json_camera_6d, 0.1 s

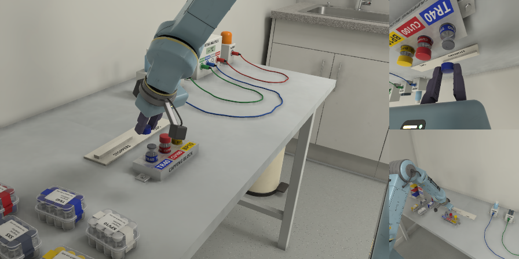R -105 -5 798, -38 67 64, -67 28 -69, 23. Camera 424, 6 -90 -42
{"arm": {"position": [-0.105, -0.005, 0.798], "rotation": [0.642, 0.686, -0.341, -0.667, 0.280, -0.691], "gripper": 0.023}}

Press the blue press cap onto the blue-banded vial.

{"arm": {"position": [-0.086, 0.010, 0.772], "rotation": [0.621, 0.692, -0.369, -0.696, 0.270, -0.666], "gripper": 0.000}}
